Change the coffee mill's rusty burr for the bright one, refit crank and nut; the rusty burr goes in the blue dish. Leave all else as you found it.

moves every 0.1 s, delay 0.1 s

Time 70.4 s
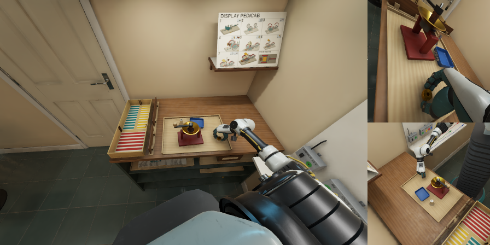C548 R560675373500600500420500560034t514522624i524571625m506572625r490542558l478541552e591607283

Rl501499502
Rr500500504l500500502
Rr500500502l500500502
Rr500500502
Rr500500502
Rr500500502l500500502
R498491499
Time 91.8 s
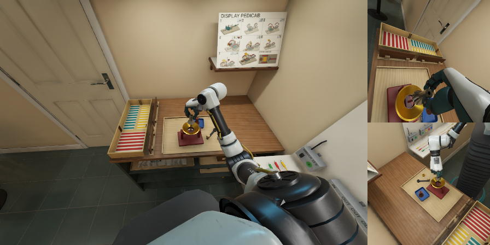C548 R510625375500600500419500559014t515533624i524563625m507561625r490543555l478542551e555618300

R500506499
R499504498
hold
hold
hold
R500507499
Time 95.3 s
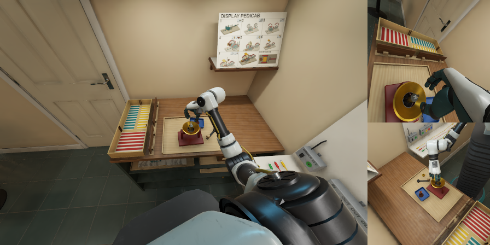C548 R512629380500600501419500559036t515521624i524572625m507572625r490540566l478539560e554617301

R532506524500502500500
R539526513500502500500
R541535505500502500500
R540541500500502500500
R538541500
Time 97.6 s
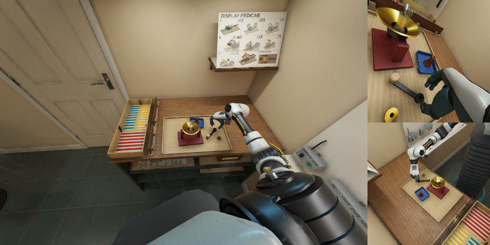C548 R556664392500600500423500564036t515521624i524572625m507572625r490540566l478539560e577608299

R500522500500501500500t500505500i500495500m500495500
R500527500t501501500i500501500m499500500
R500522500t501508499i499497500m499497500r500500499l501500499
R500513499t500503500i500496500m500496500r500501500l501500500
Ri500496500m500496500
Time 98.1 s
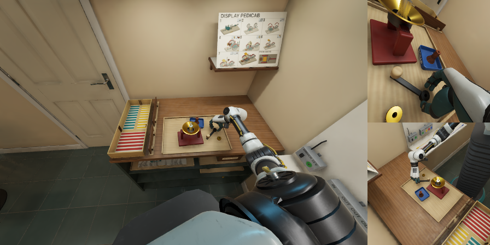C548 R556674392500600500424500565031t515525624i524571625m506571625r490540566l479539560e572610300

R499498499t500501501i500496501m500496501r500500501
Rt500502500i500496500m500496500
Rt500503500i500496500m500496500
Rt500504499i500498499m500498499
Rt501512497i499495498m500496498r500500497l500500498
R500496499498500502500t502520494i499492497m500492496l500500497
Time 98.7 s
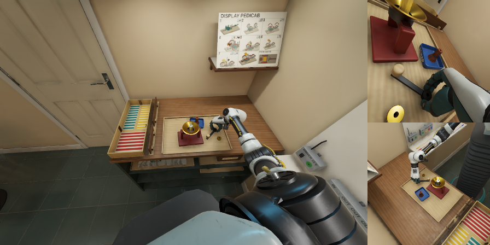C548 R556675392500600500424500565022t515527624i524564625m506565625r490540566l479539560e571611300

R500492500495500505500t502521493i499491497m500491496r500500497
R501486501491500508500t501517495i499492498m500491497r500500497l501500497
R501482501488500510500t501513497i499494499m500493498r500500497
R501474501488501510500t501513496i498493498m500492497r500500497l501501498
R499465500493501507500t501516495i498492498m499491497r500500497l500500498
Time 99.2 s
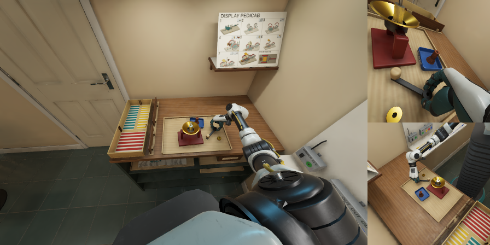C548 R556672392491599489424500565019t516530624i524563625m506565625r490540562l479539556e570606307

R498458498497505503500t501514496i499493498m499492497l500500498
R496455495499511501500t501516495i499492498m500491497r500501497l500500498
R494452494499517500500t501519494i499491497m500490497l500501498
R491450494500519501500
R489449495500520501500m500490496r499501499l500501499
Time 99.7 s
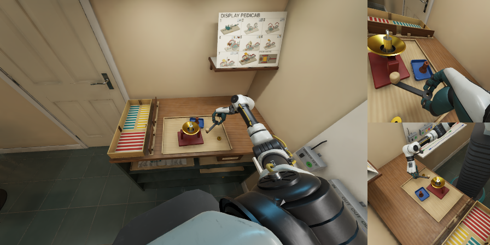C548 R555653392483597484434500575019t516530624i524563625m506565625r491541558l479540552e580603303

R487449494500520501500l500501499
R484453493499520502500
R480460491499520502500r500501499l500501499
R474470489499520501500
R467480486500520501500
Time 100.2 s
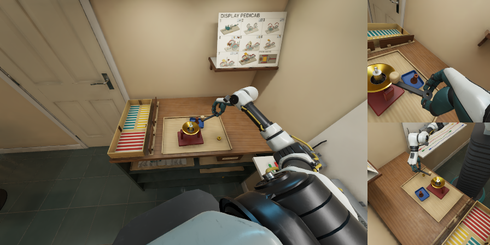C548 R548630389477597491462500592018t516530624i524562625m506564625r490542556l478541551e593597295

R462490484500520501500
R456497483500520501500
R453502482499520501500
R451505481499520501500
R453506481500519501500
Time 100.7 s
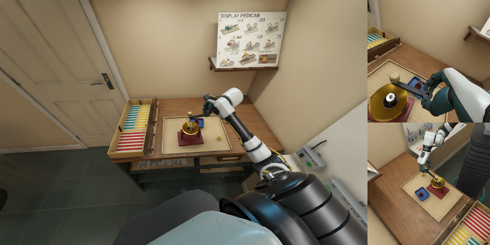C548 R530626382474597500495499600018t516530624i524562625m506564625r490542556l478542551e575614292

R457506483500517500500
R463507485499514500500
R475510490499509500500
R487511494500504500500
R496508497
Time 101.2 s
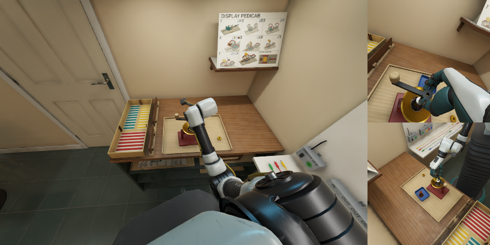C548 R511629375474596506522500598018t516530624i524562625m506564625r490542556l478542551e537628284

R499502498500500500500
hold
hold
R499500500501500504500
R500502501502500509500
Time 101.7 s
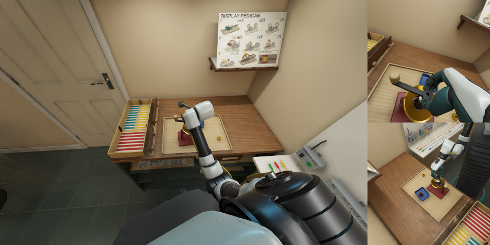C548 R510632375474596506523500597018t516530624i524562625m506564625r490542556l478542551e534629282

R501504500503500511500
R501504500503500511500
R500505499
R499506499
R499505499
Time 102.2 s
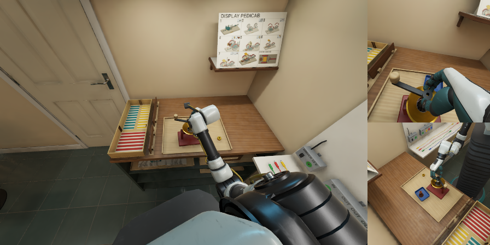C548 R510634375460591510523500597018t516530624i524562625m506564625r490542556l478542551e544630279

hold
hold
hold
R499503499
R499508499
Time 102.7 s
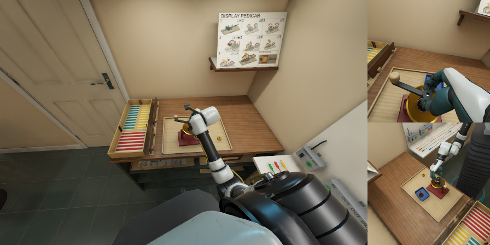C548 R510636375460591510523500597018t516530624i524562625m506564625r490542556l478542551e545630279

R499511499
R499511499t501515495i498494498m500493498r500501500
R499506499t500505499i499498500m500498500
R499502499t500499500i500501500m500501500r500499500
Rt500497500i501503500m500503500r500499500
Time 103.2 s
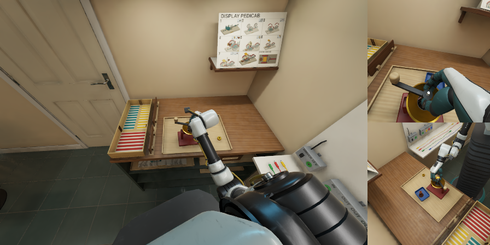C548 R510641375460591510523500597019t516529624i524563625m506565625r490543556l478542551e545631276

Rt500495500i501505500m500505500
Rt500493500i500509500m500508500r500499504l500499504
Rm500505500l500499503
Rt500497500i499504500m500502500r500499507l501498506
Rl500500503
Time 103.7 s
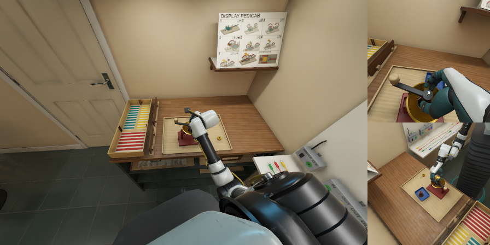C548 R510641375460591510523500597035t515522624i524571625m506573625r490541559l478541553e545631276

Rr500500504l500500503
Rl500500502
Rr500500502
hold
Rl500500501
R500492499r500500501
R502480499
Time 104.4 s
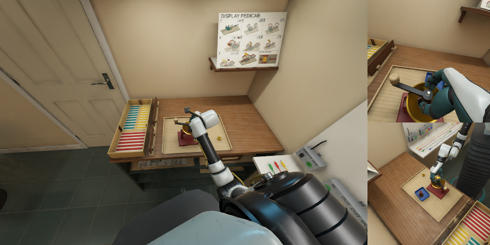C548 R510641375460591510523500597036t515521624i524572625m506573625r490540565l478540558e545631276

R507477500500498499500l501499501
R513486499501493497500
R520501499501488494500
R528512498502485492500
R532519498502483492500
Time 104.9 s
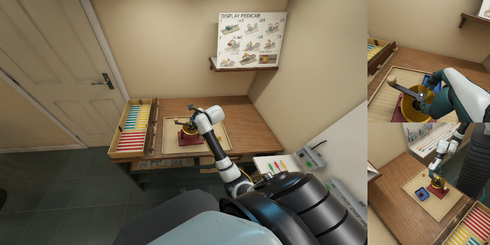C548 R515635375463593507515498599036t515521624i524572625m506572625r490540566l479539560e555628280

R534522498502482491500
R533521498502483491500
R533520498502483491500
R533520498501483492500
R533521498501483492500
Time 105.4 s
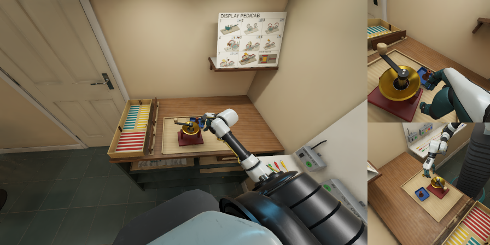C548 R532646374476597501485495599036t515521624i524572625m506572625r490540566l479539560e580618278

R533521498502483491500
R533521498502483491500
R533521498502483491500
R533521498502483492500
R529518498502485492500
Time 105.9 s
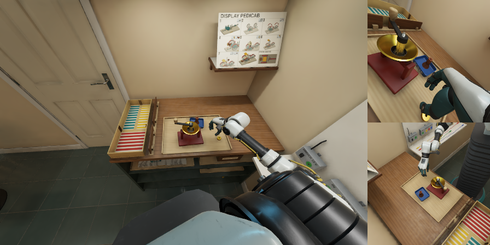C548 R549657374491600499456497590036t515521624i524572625m506572625r490540566l479539560e595606278

R523514498501488494500
R514509499501493496500
R506503499500497498500
hold
hold
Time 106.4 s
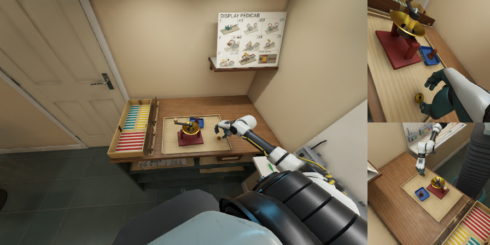C548 R560664373500600500441500581036t515521624i524572625m506572625r490540566l479539560e598601279

R498498500
R498501500
R499511500
R500521501t500505500i500495500m500496500
R499526500
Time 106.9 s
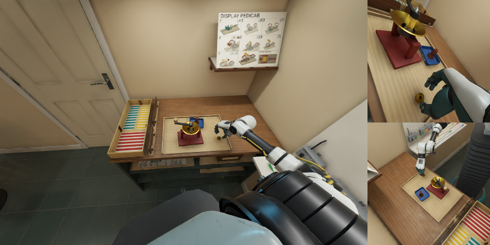C548 R560667373500600500441500581036t515521624i524572625m506572625r490540566l479539560e595605279

R498524500i500495500m500496500
R499514499t500504500i500495500m500496500
R499505499t500499500m500496500
Rt500501500i500499500m500499500
R499499499t500509498i499497499m500497499r500500498l500500498
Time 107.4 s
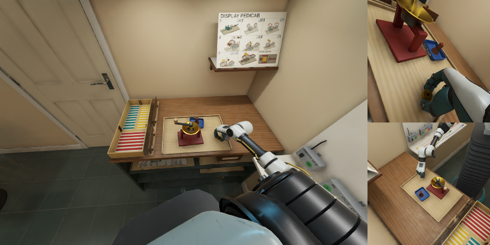C548 R560675373500600500441500581025t515526624i524565626m506567625r490540566l479539560e591610278

Rt501515496i499494498m500495498r500500497
Rt501510497i499496498m500496498l501500497
Rt501510497i499494498m499495498r500500497
Rt501511497m499494498r500500497l501501497
R499498500t501513497i499493498m500493498r500500497
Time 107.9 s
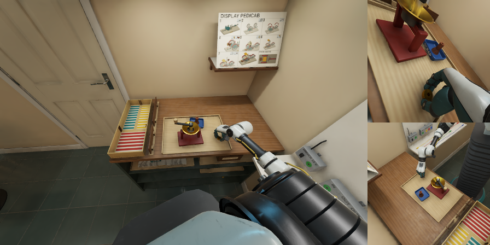C548 R560675373500600500441500581022t515528624i523564625m506566625r490540563l479539557e591610278

Rr500500497l500500498
R500498501t501514496i499492498r500500497l500500498
Rm499492497l500500498
Rt501515496r499501498l500501498
Rr499501498
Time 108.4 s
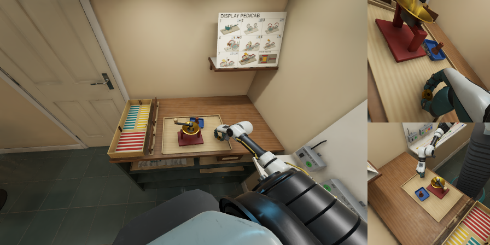C548 R560675374500600500441500581021t515528624i523564625m506566625r491540559l479540553e590610278

Rt501516496i499492498m500492497l500501499
R498492499r500501499l500501499
R496480499t501517495i499491498
R492472499500496500500r500501499l500501499
R486471500500491500500t501518495i499491497m500491497r500501499
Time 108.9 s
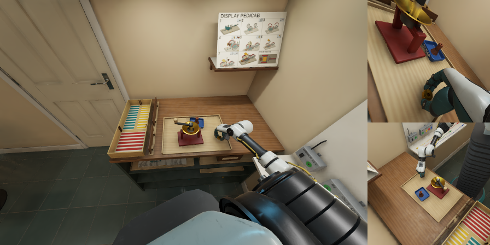C548 R560673374500600500441500581021t515529624i524564625m506566625r490541557l478541551e592608278

R480473501500486500500t501519494i499490497
R475473501500483500500r500501499
R472472501500481500500i498491497
R470472501500481500500
R470472501500481500500
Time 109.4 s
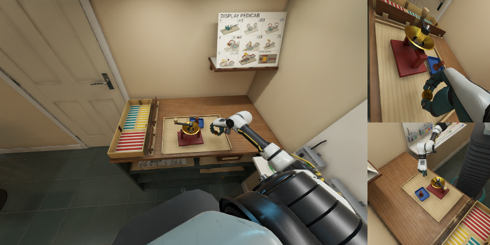C548 R550659374500600500424500565020t515529624i524563625m506566625r490543556l478542551e593605284

R470472501500481500500
R471471501500480500500
R471472501500481500500
R471472501500481500500
R470472501499481500500
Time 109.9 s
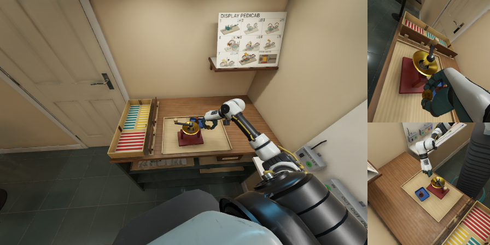C548 R536646375500600500407500537020t515529624i524563625m506566625r490543556l478542551e584607293

R470471501499481500500
R471472501500481500500
R472473501500481500500
R473476500500482500500
R472482500500483500500
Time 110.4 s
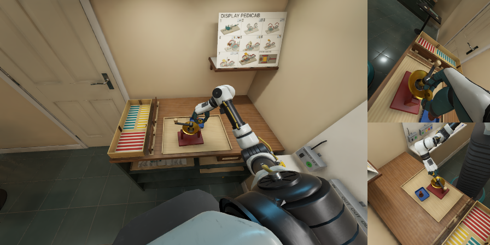C548 R522633375500600500400500505020t515529624i524563625m506566625r490543556l478542551e567609305

R471489500500484500500
R474498500499488500500
R483507499500493500500
R493509499500497500500t502519494m500490496
R499505498
